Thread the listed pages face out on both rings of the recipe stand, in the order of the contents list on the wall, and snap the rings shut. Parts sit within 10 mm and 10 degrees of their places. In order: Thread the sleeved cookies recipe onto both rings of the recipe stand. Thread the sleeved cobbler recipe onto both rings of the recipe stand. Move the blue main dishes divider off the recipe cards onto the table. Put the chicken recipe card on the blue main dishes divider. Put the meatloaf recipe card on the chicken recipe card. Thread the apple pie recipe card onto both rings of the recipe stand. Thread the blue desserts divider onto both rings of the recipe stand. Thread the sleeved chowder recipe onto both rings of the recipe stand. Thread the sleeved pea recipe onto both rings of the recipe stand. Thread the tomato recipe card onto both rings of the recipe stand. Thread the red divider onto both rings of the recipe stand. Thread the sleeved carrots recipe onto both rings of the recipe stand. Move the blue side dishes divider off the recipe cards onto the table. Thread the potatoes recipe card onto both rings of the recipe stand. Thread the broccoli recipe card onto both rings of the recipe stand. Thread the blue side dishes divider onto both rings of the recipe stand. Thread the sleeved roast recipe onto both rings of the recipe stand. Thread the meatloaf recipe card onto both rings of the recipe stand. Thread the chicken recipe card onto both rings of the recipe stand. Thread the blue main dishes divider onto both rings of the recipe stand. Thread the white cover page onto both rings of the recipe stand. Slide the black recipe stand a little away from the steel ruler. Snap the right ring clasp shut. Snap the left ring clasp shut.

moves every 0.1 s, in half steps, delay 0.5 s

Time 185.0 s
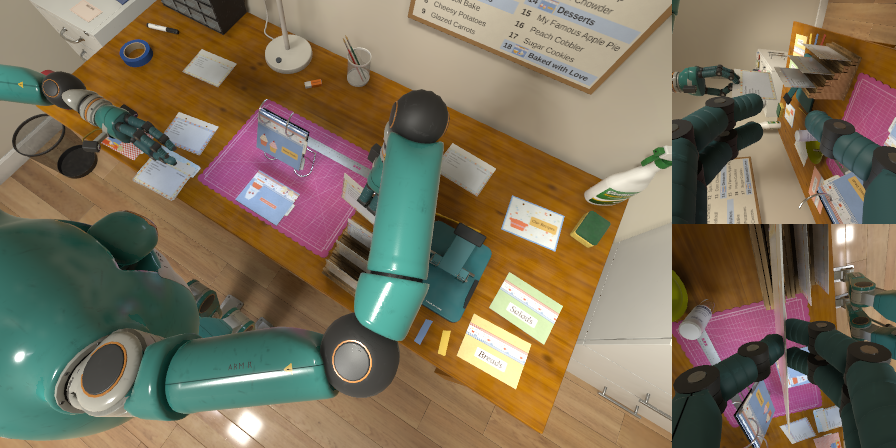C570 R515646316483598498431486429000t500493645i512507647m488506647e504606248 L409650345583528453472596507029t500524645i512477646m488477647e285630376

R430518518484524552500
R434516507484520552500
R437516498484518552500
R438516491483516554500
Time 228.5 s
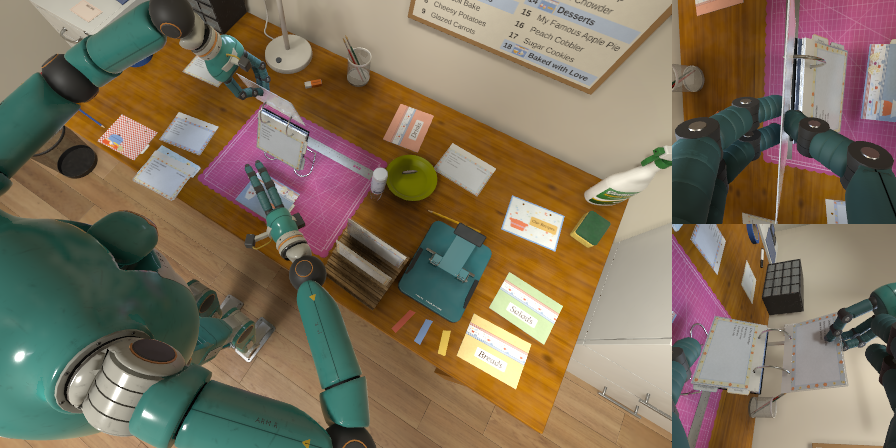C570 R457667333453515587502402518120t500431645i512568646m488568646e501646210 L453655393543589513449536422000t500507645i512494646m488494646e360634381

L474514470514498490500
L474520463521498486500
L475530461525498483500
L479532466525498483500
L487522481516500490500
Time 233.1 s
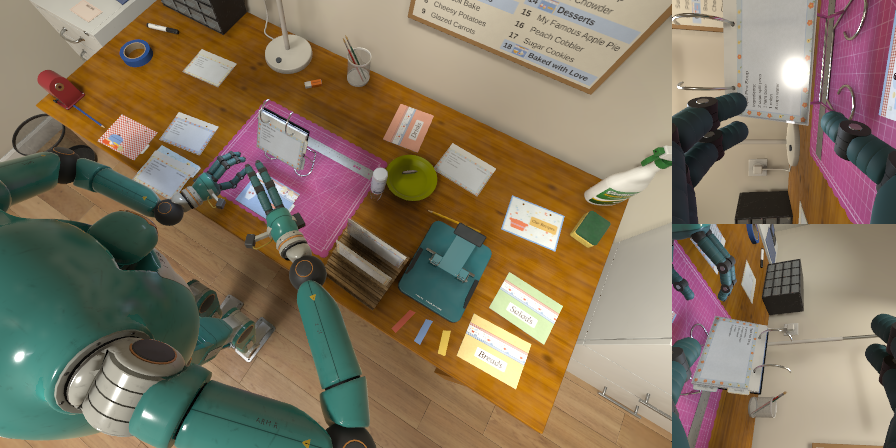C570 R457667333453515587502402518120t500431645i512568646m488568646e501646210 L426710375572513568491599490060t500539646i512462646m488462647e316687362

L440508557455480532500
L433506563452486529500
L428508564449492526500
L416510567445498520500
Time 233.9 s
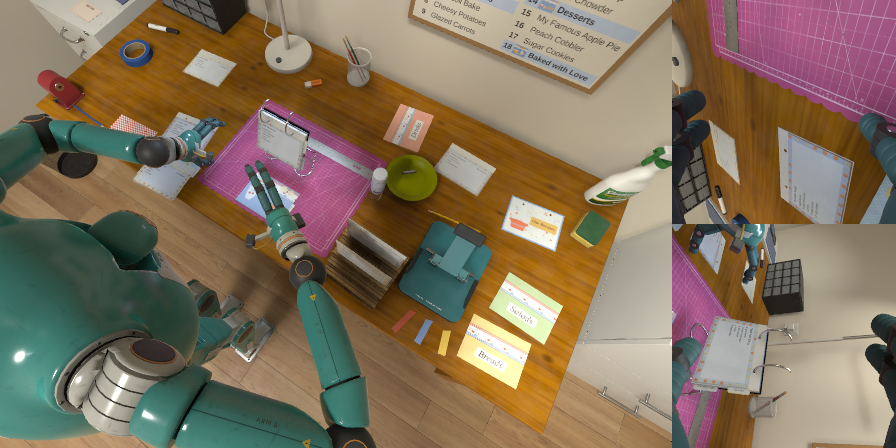C570 R457667333453515587502402518120t500431645i512568646m488568646e501646210 L402714398526577559463564433109t500564646i512438647m488438647e313670375

L449550544467494517500
L471554524483496513500
L488538509
L498520500
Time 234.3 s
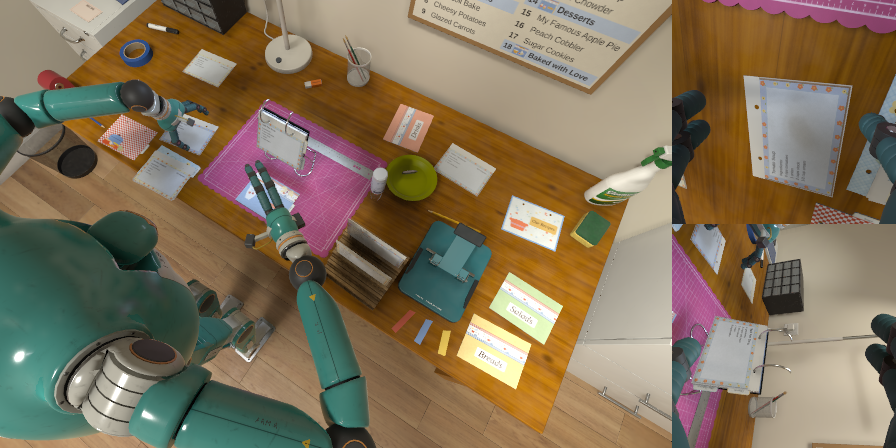C570 R457667333453515587502402518120t500431645i512568646m488568646e501646210 L383716413513596525457528414109t500564646i512438647m488438647e303658378

L500508500
hold
hold
L500502500
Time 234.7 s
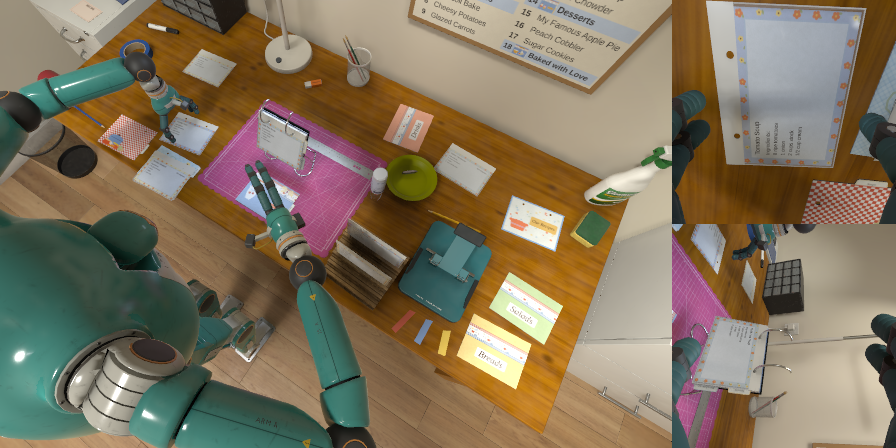C570 R457668333453515587502402518120t500431645i512568646m488568646e501646210 L371725422501600499458500409109t500564646i512438647m488438647e309658380

L500514500
L498526500500498502500
L498532500
L500528502
L500520500
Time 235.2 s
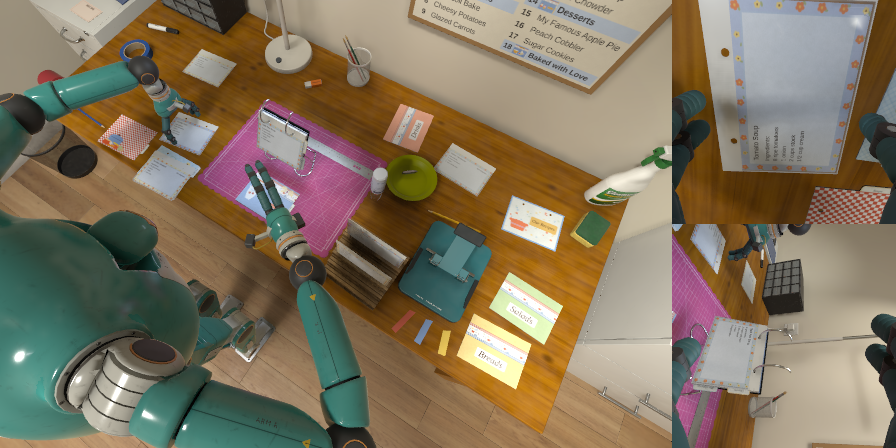C570 R457667333453515587502402518120t500431645i512568646m488568646e501646210 L370728422501600500458500409109t500564646i512438647m488438647e309659379

L500512500
hold
L498506499
hold
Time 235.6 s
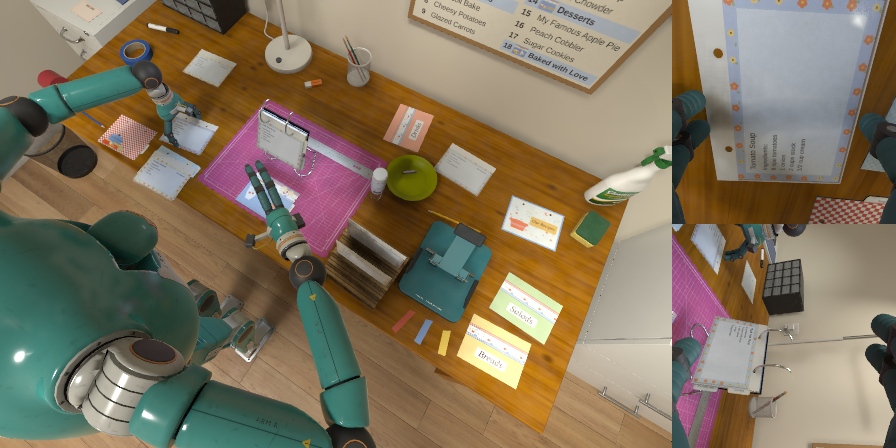C570 R457667333453515587502402518120t500431645i512568646m488568646e501646210 L370732422500600500459500409109t500564646i512438647m488438647e311661379

hold
hold
L498504500500500500500t500491500i500508500m500508500
Lt500487500i500512500m500512500
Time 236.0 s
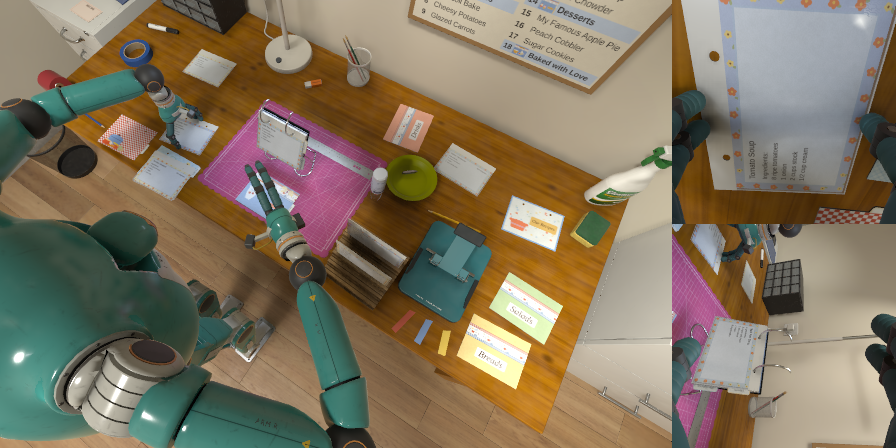C570 R457667332453515587502402518120t500431645i512568646m488568646e501646210 L370734422500600501459501409109t500564646i512438647m488438647e311662378

Li500512500m500512500
L498502500i500499500m500512500
Lt500499501i500503501m500503501
Lt500495502i500506501m500505501
Lt500492502i500508501m500508501
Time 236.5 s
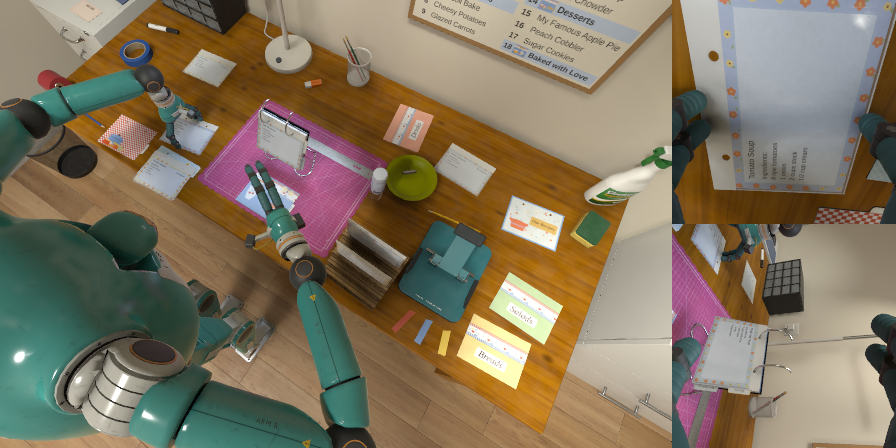C570 R457668332453515587502402518120t500431645i512568646m488568646e501646210 L370734422500600501459501409104t500562645i512441647m488440647e311662379

L500504498
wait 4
L500498498
L500492498
L500484500
R500500500 L498478500
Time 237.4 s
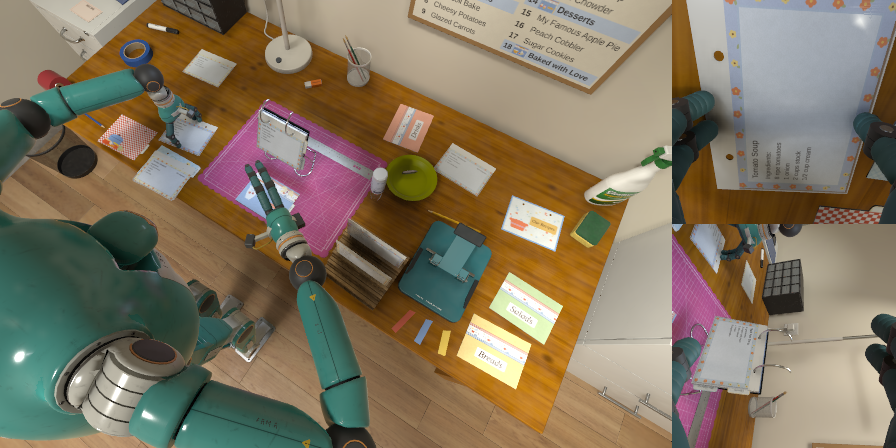C570 R457667333453515587502402518120t500431645i512568646m488568646e501646210 L370734422500600501459501409098t500560646i512444647m488444647e311662379

L487468497
L471460493500502498500
L439470481494502493500
L406486471489500488500
L386492465490500486500
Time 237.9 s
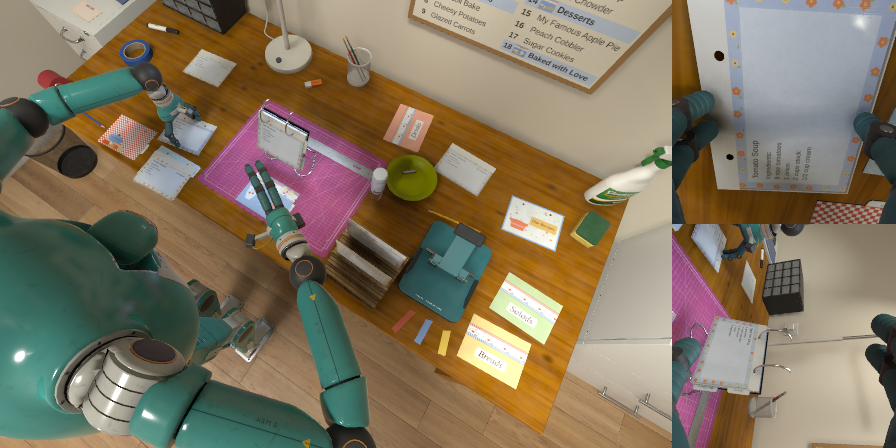C570 R457667333453515587502402518120t500431645i512568646m488568646e501646210 L370732422500600501459501409098t500560646i512444647m488444647e310662379

L383494464494504485500
L385498462501510496500
L385500462506516507500
L389502462507520513500
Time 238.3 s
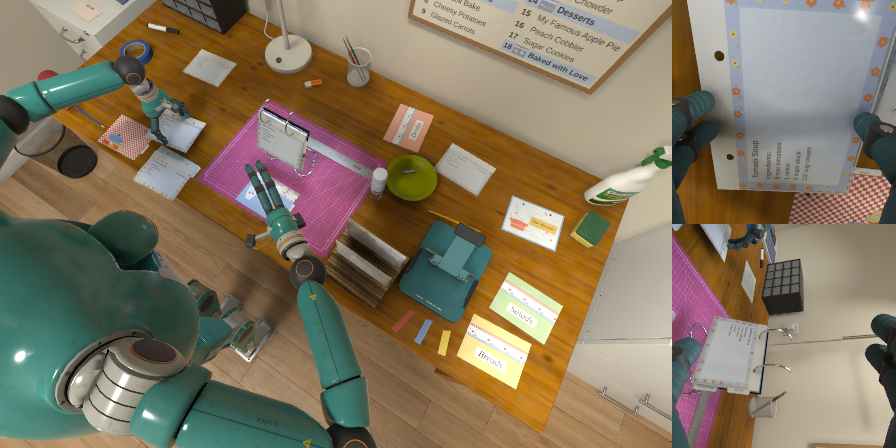C570 R457667333453515587502402518120t500431645i512568646m488568646e501646210 L361725419503600498458500409098t500560646i512444647m488444647e301658378

L396506467506518515500
L426524476503512512500
L460540488
L483540496
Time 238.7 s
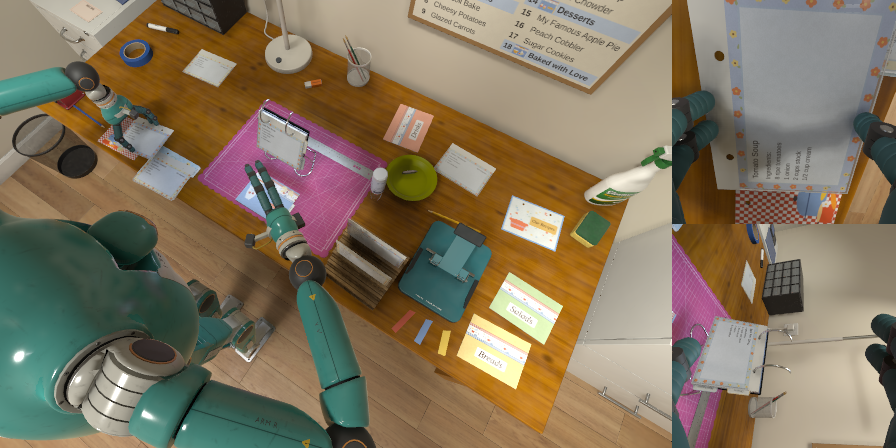C570 R457667333453515587502402518120t500431645i512568646m488568646e501646210 L336724412509600496454501411098t500560646i512444647m488444647e278649368

L496528499
L502514500
hold
L500500500
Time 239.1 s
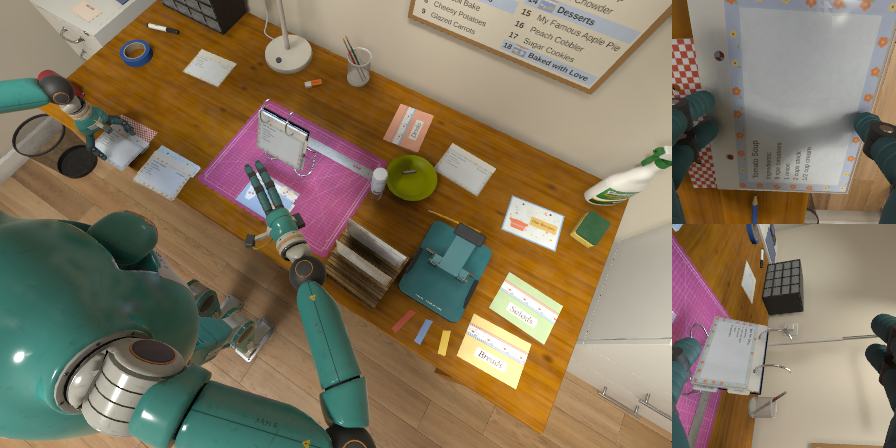C570 R457667332453515587502402518120t500431645i512568646m488568646e501646210 L317728406500600500444500417098t500560646i512444647m488444647e267638360

hold
hold
Lt500494501i500504501m500504501
L500498500t500499500i500499500m500499500
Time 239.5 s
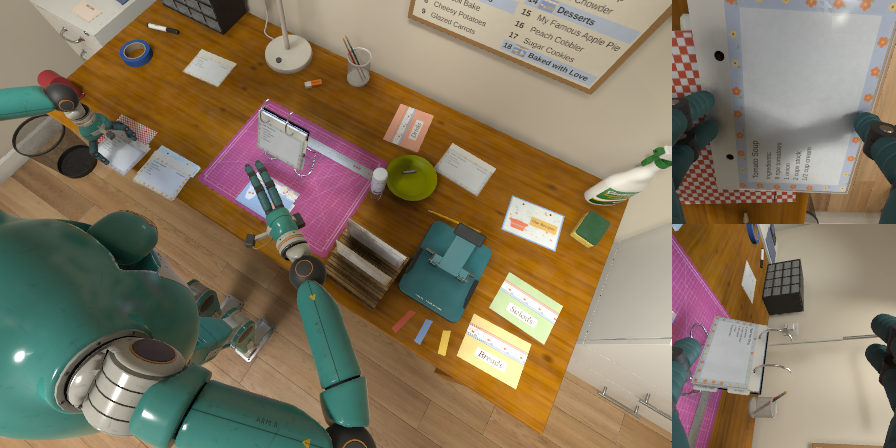C570 R457667333453515587502402518120t500431645i512568646m488568646e501646210 L316733406500600500444500417098t500560646i512444647m488444647e267641359

L500492500t500502499i500496500m500496500
L500486500t500505499
L500482500m500496500
L500480500
L500486500i500499500
hold
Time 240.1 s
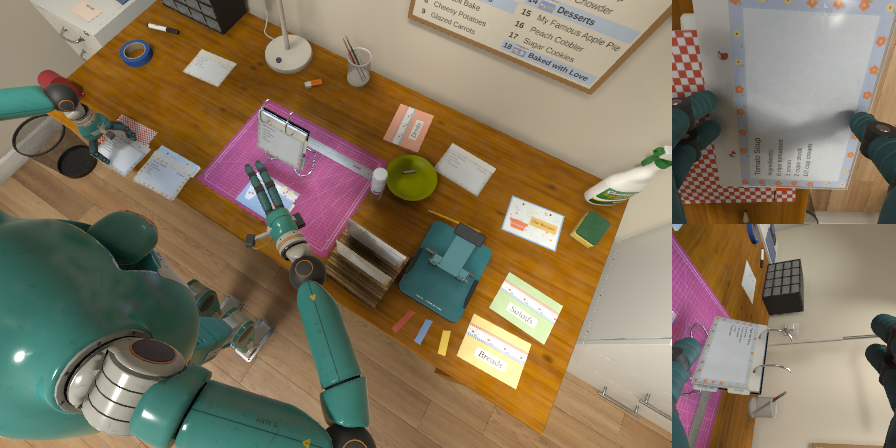C570 R457667333453515587502402518120t500431645i512568646m488568646e501646210 L315732405500600500444500417095t500557646i512445647m488445647e267641359

hold
hold
hold
hold
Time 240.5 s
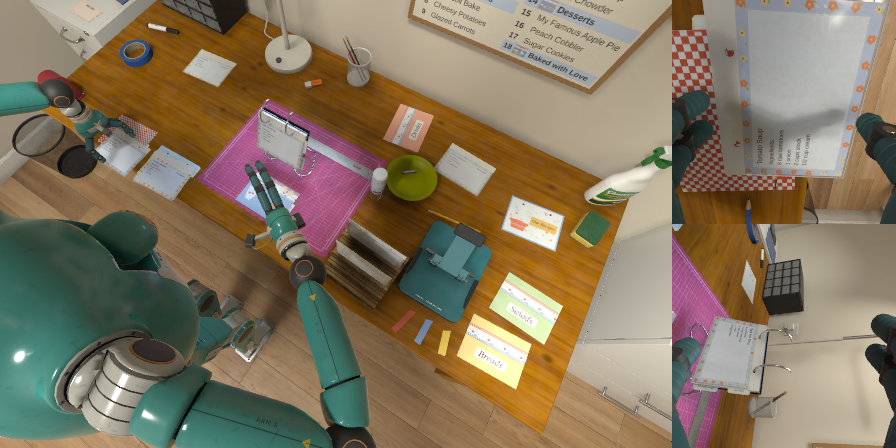C570 R457667333453515587502402518120t500431645i512568646m488568646e501646210 L316729406500600500444500417104t500561646i512440647m488440647e266638359

Le497510495
Le492532486
L500500500e491546480
L500500500e492552477
Le496554478
Le500560477
L500500500502502500500e504564476
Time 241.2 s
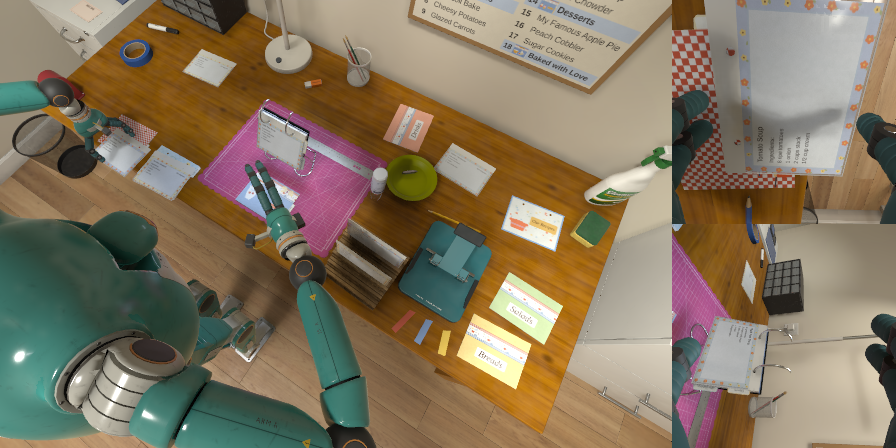C570 R457667333453515587502402518120t500431645i512568646m488568646e501646210 L316728406500600500444500417105t500562646i512440647m488440647e266639359

L500500500e508566475
Le513562478
hold
hold
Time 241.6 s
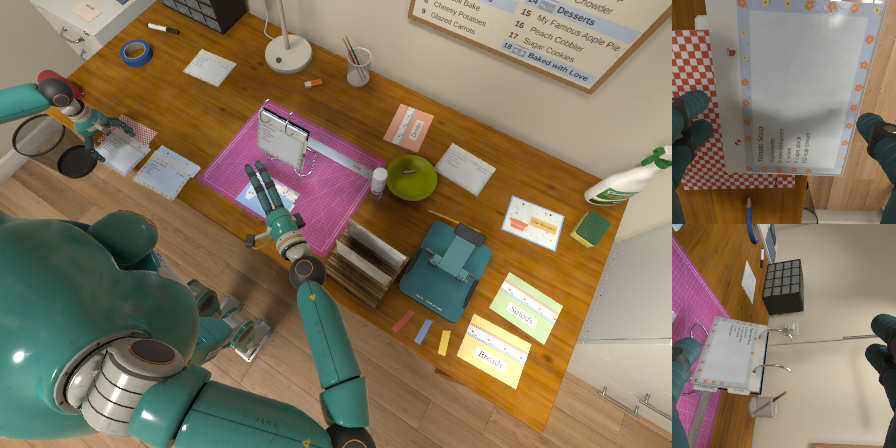C570 R457667333453515587502402518120t500431645i512568646m488568646e500646210 L315728406500600500445500417105t500562646i512440647m488440647e265649355

R499500502 Lt500498500
R496500516500508500500 L497494495503500497500t500494500i500504500m500504500
R491498535500518500500 L491486488510500491500
R483496564505530503500 L484482479517502485500i500504500m500504500
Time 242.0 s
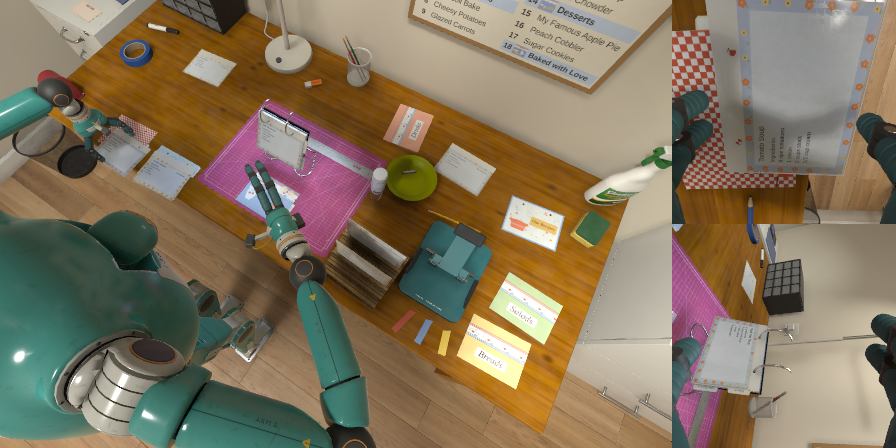C570 R457667333453515587502402518120t500431645i512568646m488568646e501646210 L315728406501600500444501417105t500562646i512440647m488440647e266663349

R479494588510540506500 L481484474524504479500i500504500m500504500
R476494607508550506500 L477492475528506474500t500499500i500504500m500504500e452504401
R473494619503554503500 L475500475532506471500t500498500i500504500m500504500e462520386
R469496620494556500500 L474506478534506471500t500497500i500504500m500505500
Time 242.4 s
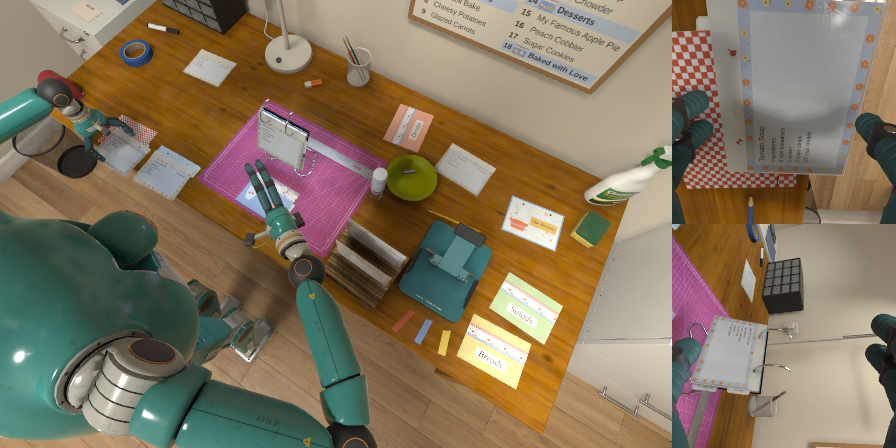C570 R457668334455515588502402518120t500431645i512568646m488568646e501646211 L315728405501600501444502417102t500560646i512441647m488440647e265664348

R466496616484554494500 L474508478534506471500t500497500i500504500m500505500
R465496606475554492500e425512697 L472508478534506471500t500497500i500504500m500505500
R466494600475552490500e405494684 L474508478532506471500t500497500i500505500m500505500
R468494601477552491500e385490664 L472510478532504471500t500497500i500505500m500505500
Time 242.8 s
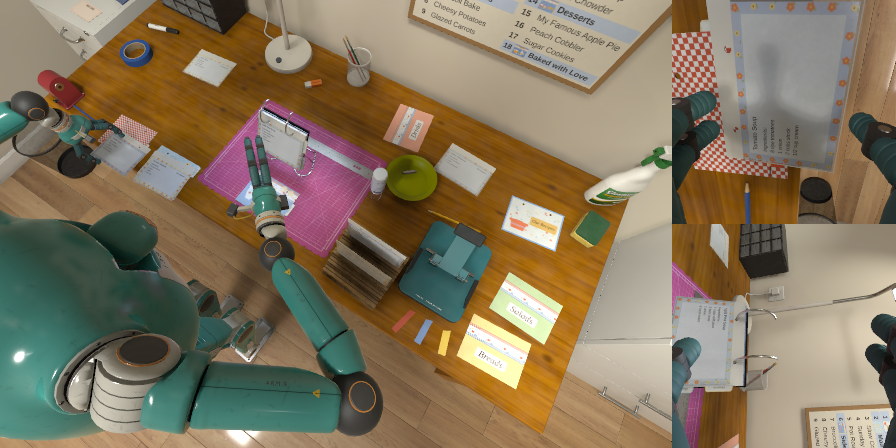C570 R454666352481509598510401511120t500431645i512568646m488568646e504652232 L312725401516597517443523421093t500556646i512446647m488446647e255662333

R477498603482550492500e378484637 L474510478534504471500t500497500i500505500m500505500
R497506594488536495500e407484590 L472510480534506471500t500496500i500505500m500505500
R518514578495518497500e446488547 L473510482534506473500t500496500i500505500m500505500
R531514550500508500500e483496515 L477512483534506473500t500496500i500505500m500505500
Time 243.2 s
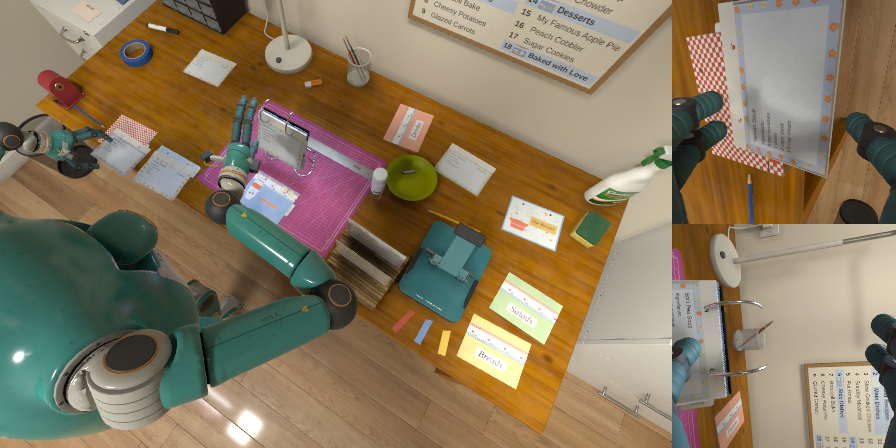C570 R448665377520518596513402516120t500431645i512568646m488568646e494660272 L306726396537584538448553433085t500553646i512450647m488451647e251667308

R531508523 L483514484536506472500t500496500i500505500m500505500
R518506506 L489520490536506470500t500496500i500505500m500505500
R506502499 L493524496534506471500t500495500i500505500m500505500
R489496488 L498528500534506473500t500495500i500505500m500505500
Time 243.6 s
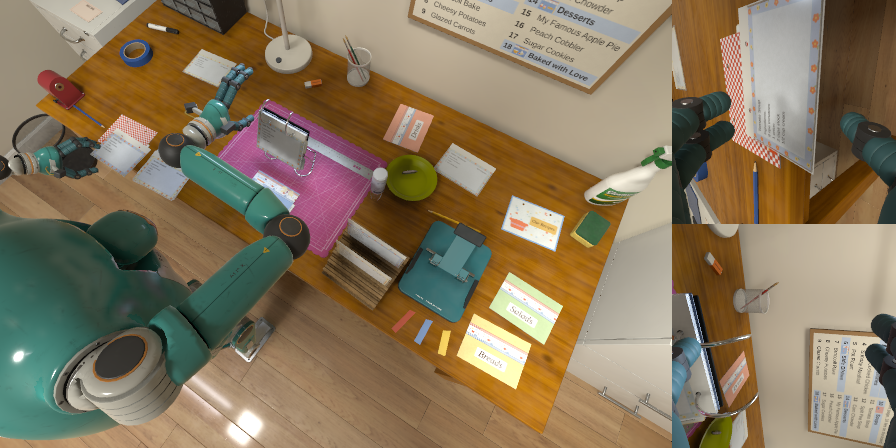C570 R445665397551528581514404524120t500431645i512568646m488568646e471657301 L300727392555563554461577450076t500549646i512456647m488457647e255673289

R479490474 L503532503533506475500t500495500i500505500m500505500
R486486454 L516528513527504478500t500495500i500505500m500505500
R511486437 L524520521519504485500t500495500i500505500m500505500
R551492433e562500451 L530510527510502491500t500495500i500505500m500505500
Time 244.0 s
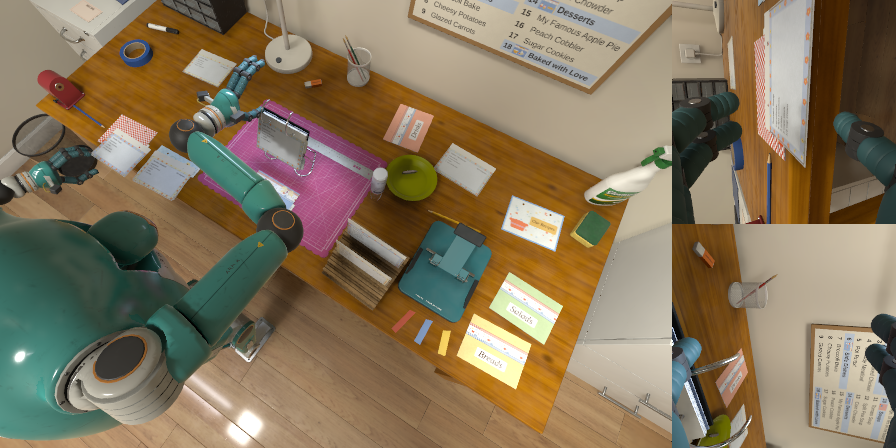C570 R450667403554528579514404524120t500431645i512568646m488568646e469656303 L297730389568535564478594473065t500544646i512462647m488462647e270688281

R581500444e573494438 L530502529t500495500i500505500m500505500
R581508485 L527500524t500495500i500506500m500505500
R564516525 L519500516t500495500i500505500m500505500
R545516530 L508502508t500495500i500505500m500505500
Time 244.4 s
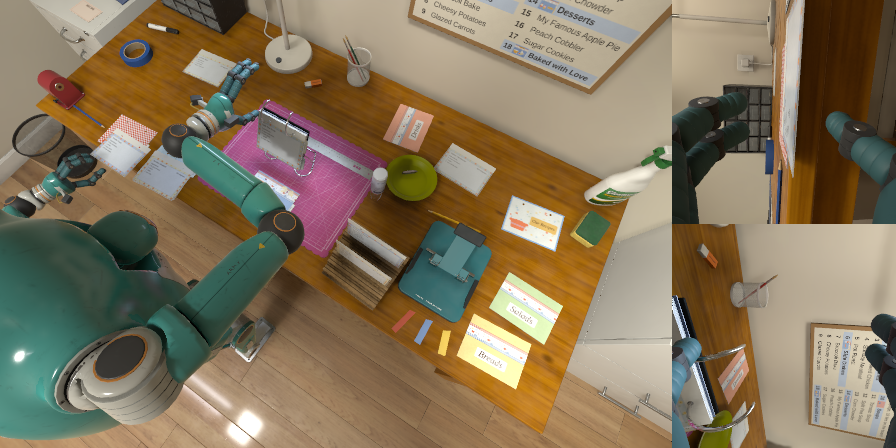C570 R447665398554528580514404524120t500431645i512568646m488568646e471657302 L298736390575505566496600496054t500538646i512467647m488468647e282699290

R533510514 Lt500495500i500506500m500505500
R521502503 Lt500495500i500506500m500505500
R510500498 Lt500495500i500506500m500505500
R494498493 L500500500t500495500i500506500m500505500
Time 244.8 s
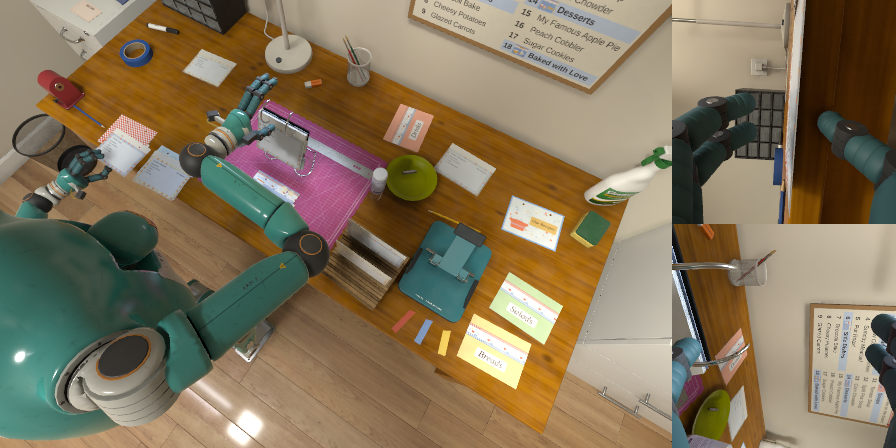C570 R461665387554528580514404524120t500431645i512568646m488568646e483657290 L304736395575499566501600501042t500532646i512473647m488474647e286702296

R480494485 Lt500495500i500506500m500505500
R467484461500498500500e505496495 Lt500495500i500506500m500505500
R461480438500494502500e516496481 Lt500495500i500506500m500506500
R468486417505480503500e543502441 Lt500495500i500506500m500506500
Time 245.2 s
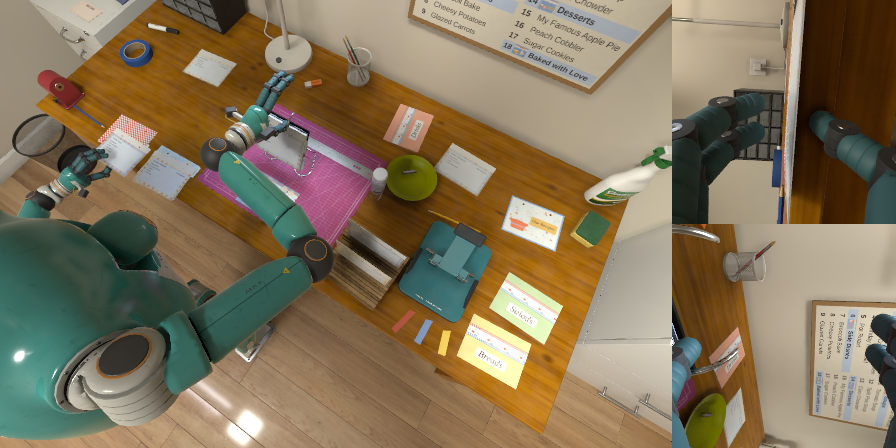C570 R468667391554528579514404524120t500431645i512568646m488568646e485657288 L305737396575500566500600500030t500526646i512480647m488479647e287703297

R480498408510462506500e566506394 Lt500495500i500506500m500506500
R495502410516452506500e573500359 Lt500495500i500506500m500506500
R502506419520448507500e566492338 Lt500495500m500506500
R504510420523448509500e549482328 Lt500495500
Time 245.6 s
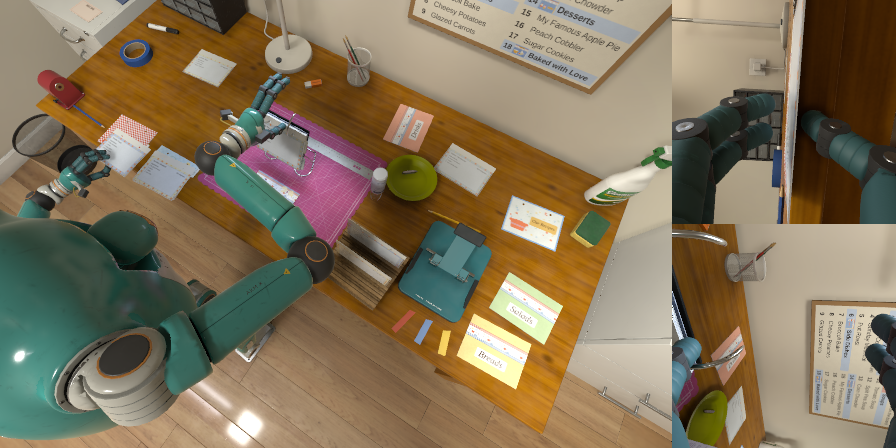C570 R465666387553528580514404524120t500431645i512568646m488568646e485657288 L305737397575500566500600500017t500520646i512486647m488485647e287703297

R503510417520446507500 Lt500495500
R501510409511444503500 Lt500499499i500502499m500502499
R498512405502442500500 Lt500494497i500507497m500506497
R496508414495444497500 Lt500488494i500512495m500511495
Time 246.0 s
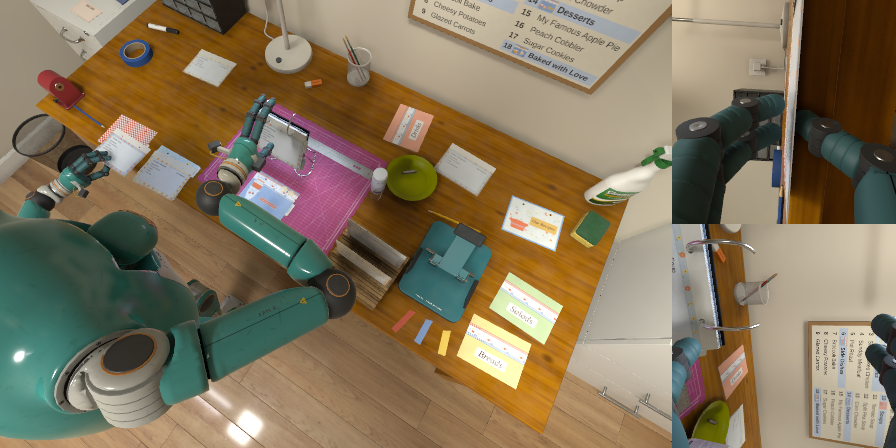C570 R459664370532523592512403520120t500431645i512568646m488568646e497658268 L305737396575500566500600500005t500514646i512493647m488492647e287703297

R497510424491448496500 Lt500484493i500513494m500513494
R498508443493460498500 Lt500485492m500511494
R500506461498472500500 Lm500511494
R500502484
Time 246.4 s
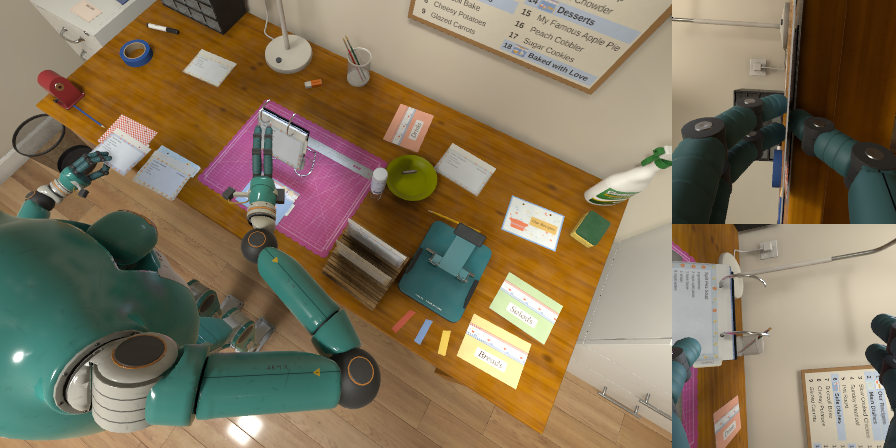C570 R459666352494511599510401512120t500431645i512568646m488568646e504652232 L305737396575500566500600500000t500511646i512495647m488495647e287703297

R499500496 Lt500485493i500512494
R500498500500498500500
R500500500
hold
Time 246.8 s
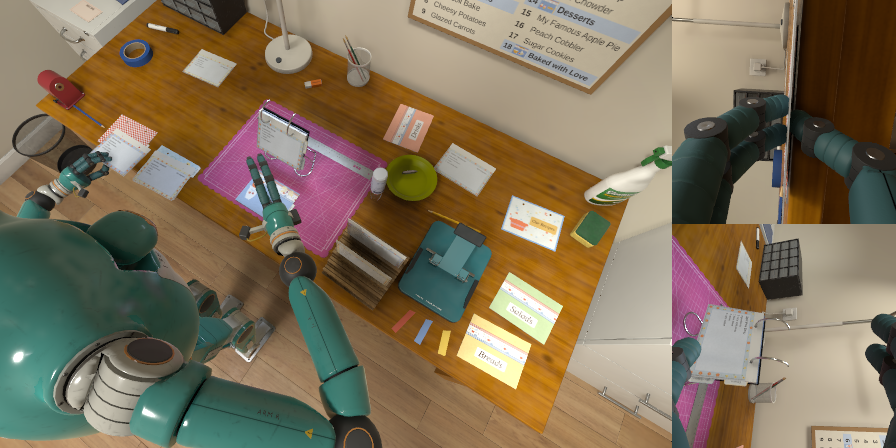C570 R457667335459516590503402519120t500431645i512568646m488568646e502644212 L305737396575500566500600500000t500510645i512497647m488497646e287703297

L500498500
L497484497
L496466491
L503442487499500502500
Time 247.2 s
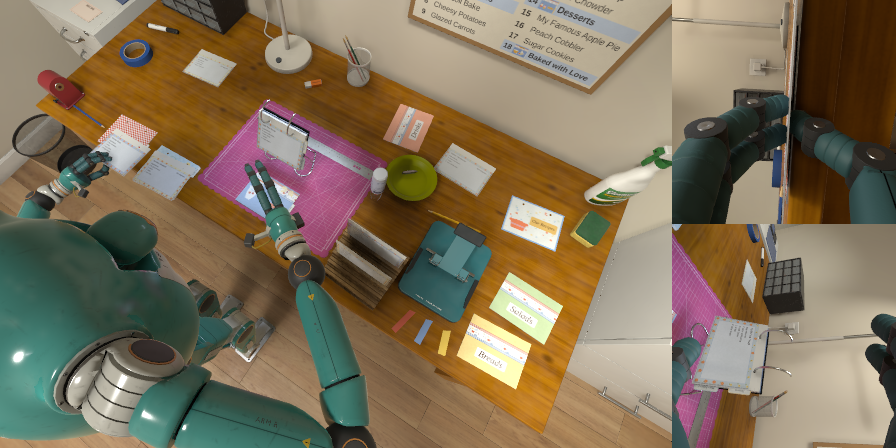C570 R457668333453516587502402519120t500431645i512568646m488568646e501646210 L305737396575500566500600500000t500510645i512497647m488497646e287703297

L518422489497502503500e476478448
L552416503491504504500
L586418519486506508500
L603420529481508507500
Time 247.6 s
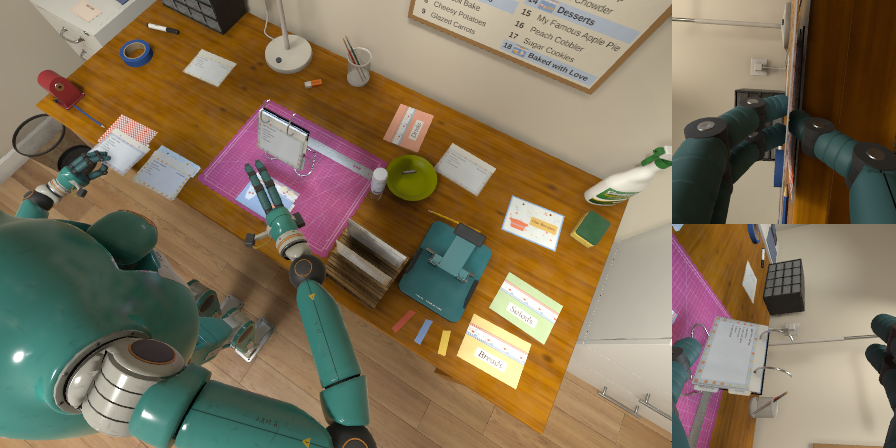C570 R457668333453516587502402519120t500431645i512568646m488568646e501646210 L305734396575500566500600500000t500510645i512497647m488497646e287702296

L605420533481512505500
L604420535480514503500
L603422540479516499500e435452599
L602424542478516495500e448450619
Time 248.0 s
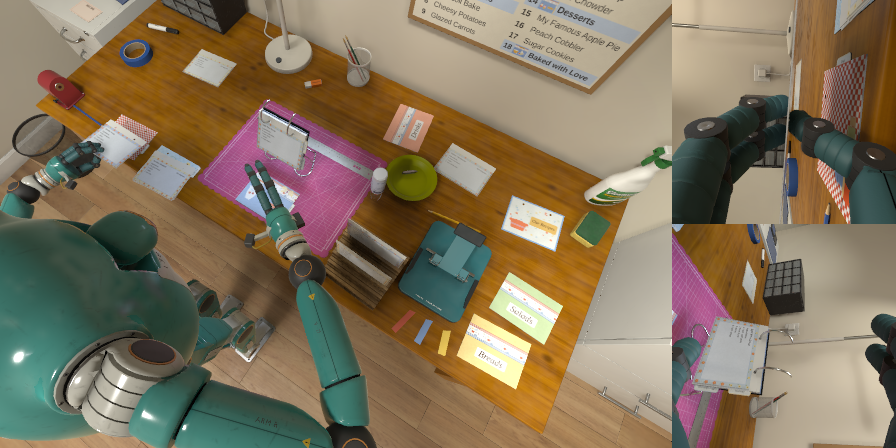C570 R457668333453516587502402519120t500431645i512568646m488568646e501646210 L312718396576506564497600495000t500510645i512497647m488497646e282698287

L600424542478514495500e468452626
L602424544478512493500e486452632
L602426542477510491500e503450631
L605428539476510494500e519452629
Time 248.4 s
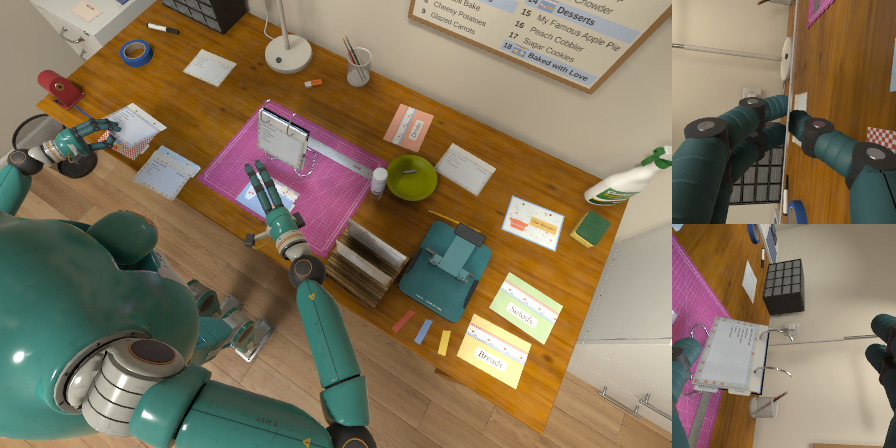C570 R457668333453516587502402519120t500431645i512568646m488568646e501646210 L335702403581518556491598481000t500510645i512497647m488497646e271692295

L608428536478508495500e534452625
L611432529479504499500e545450619
L613434521480502503500
L616438507481502513500
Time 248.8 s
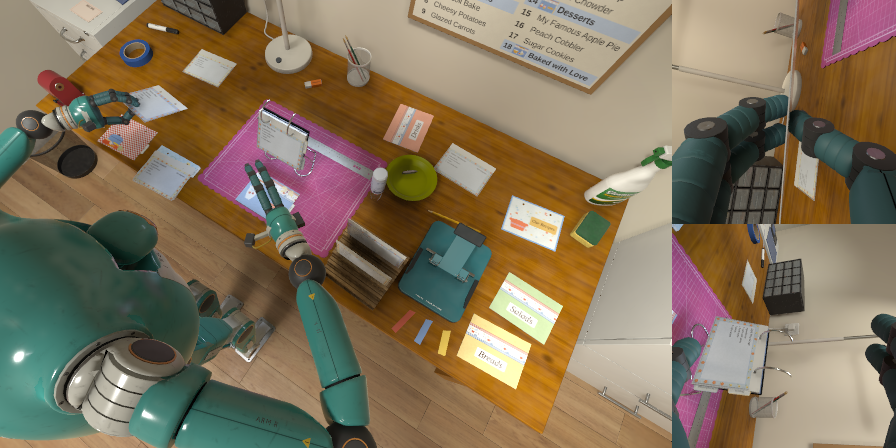C570 R457668333453516587502402519120t500431645i512568646m488568646e501646210 L357685412587522544493594467000t500510645i512497647m488497646e263681322

L619440496483500523500e599464605
L622444485486496533500e636490597
L625450474488492540500e676498589
L622454467487492545500e682464581
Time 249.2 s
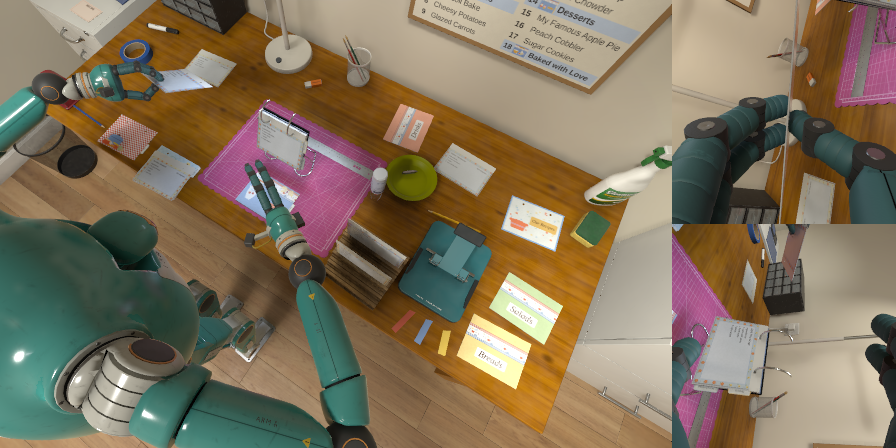C570 R457668333453516587502402519120t500431645i512568646m488568646e501646210 L381670418589527536492588453000t500510645i512497647m488497646e270670349

L619454463487492547500
L618458468485494545500
L623454471484494541500
L615468474481496532500
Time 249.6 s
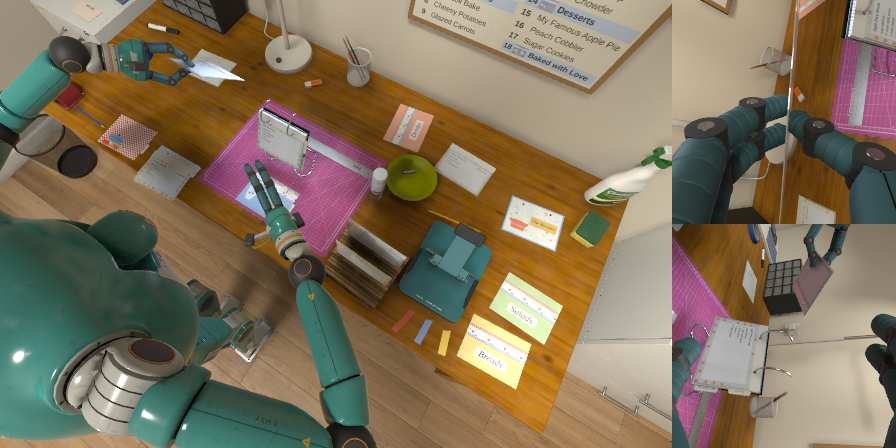C570 R457668333453516587502402519120t500431645i512568646m488568646e501646210 L407659417582547533477579443000t500510645i512497647m488497646e292664371

L602488478481500521500
L580512481481500515500
L561526482486500510500i500513494m500510496
L542530485489500507500
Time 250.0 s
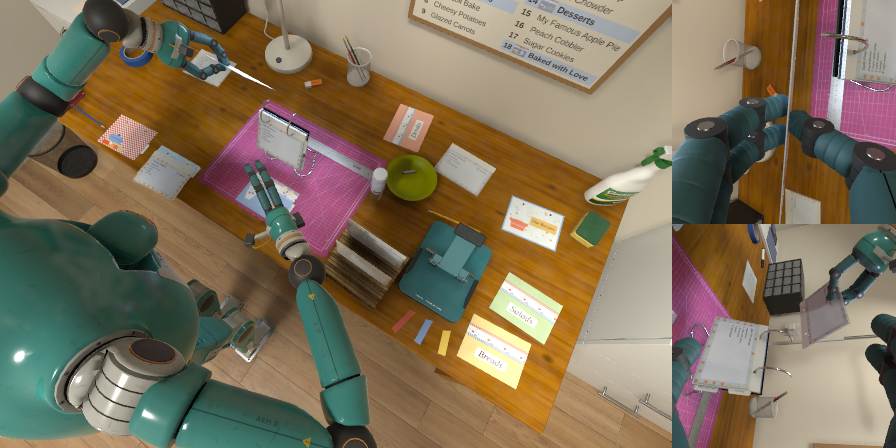C570 R457668333453516587502402519120t500431645i512568646m488568646e501646210 L432651409559575530457561433000t500510645i512497647m488497646e330651385

L528524489493500504500
L515516494
Lm500511495
hold
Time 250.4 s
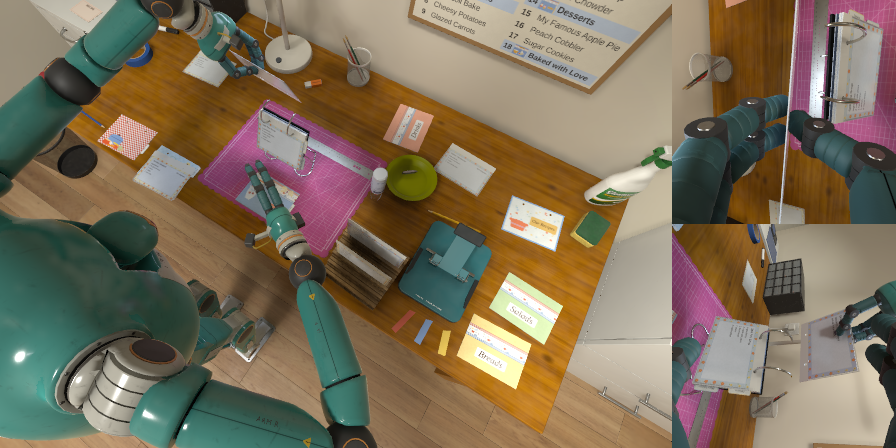C570 R457668333453516587502402519120t500431645i512568646m488568646e501646210 L452650404546587519449543426000t500510645i512497647m488497646e359636381

hold
L500500492498496500500
L498502484496490501500
L495504481496488501500
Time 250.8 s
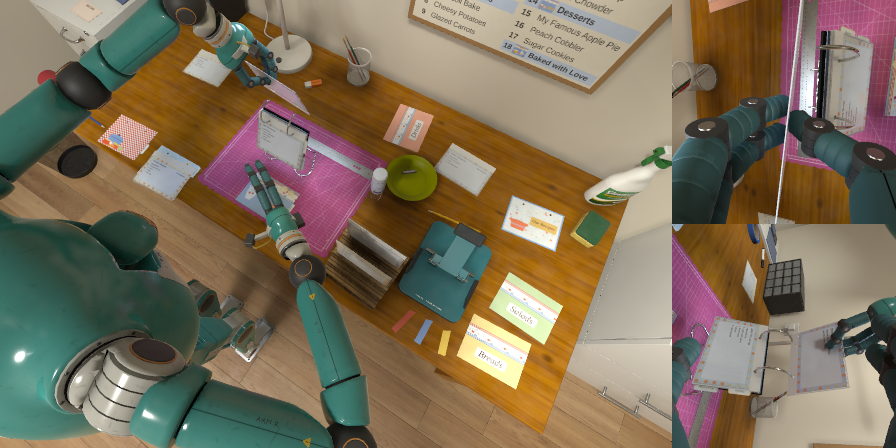C570 R457668333453516587502402519120t500431645i512568646m488568646e501646210 L457655402543589515447538424000t500510645i512497647m488497647e366636378

L494504483498488500500
L497500480499494502500
L500496477497500503500
L496496478
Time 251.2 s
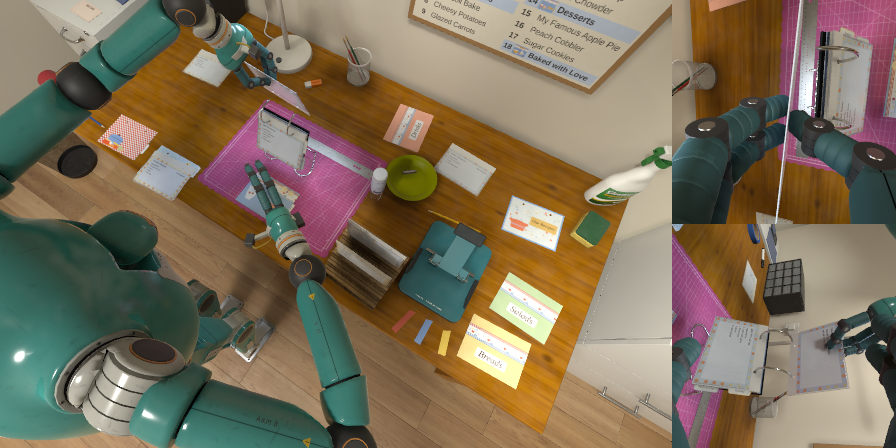C570 R457668333453516587502402519120t500431645i512568646m488568646e501646210 L457655401543589515449538423000t500510645i512497647m488497647e366636378

L491500482500500500500
L491502488
hold
hold
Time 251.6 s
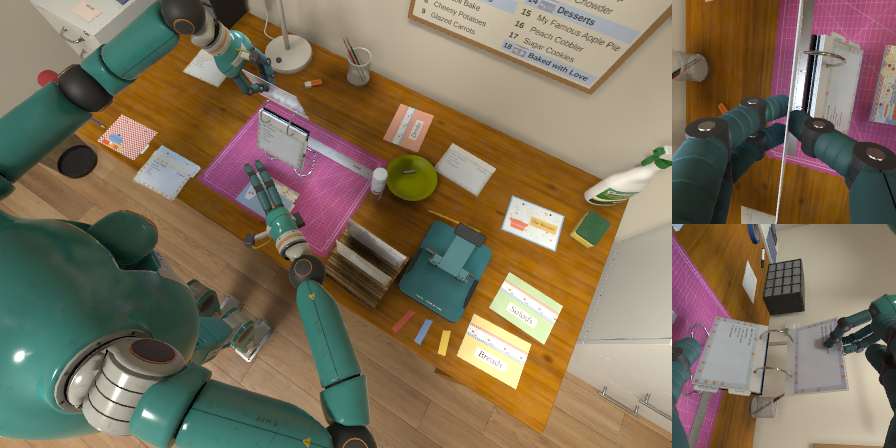C570 R457668333453516587502402519120t500431645i512568646m488568646e501646210 L456655397541590516454536419000t500510645i512497647m488497647e366638378

hold
hold
L489504490503500497500
L478508479509500494500
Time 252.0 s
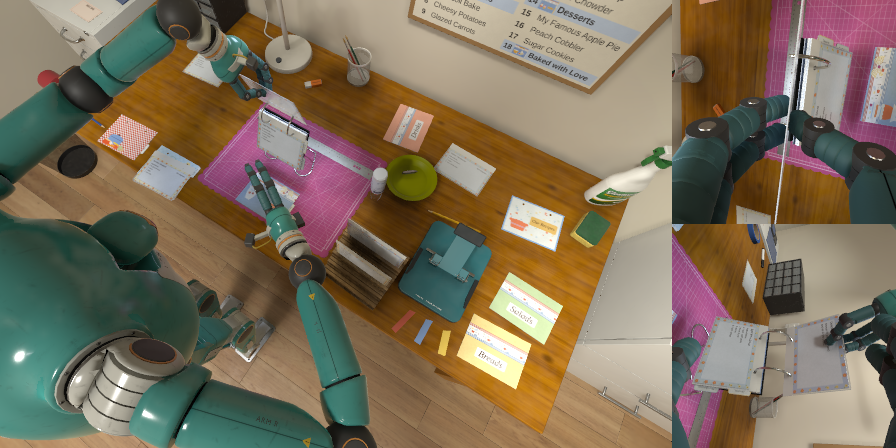C570 R457668333453516587502402519120t500431645i512568646m488568646e501646210 L455655393541590516453536419000t500510645i512498647m488497647e366639378

L472514470516500490500
L474520463521500486500
L476530463525500483500
L478534464525500483500
L486522479516500490500
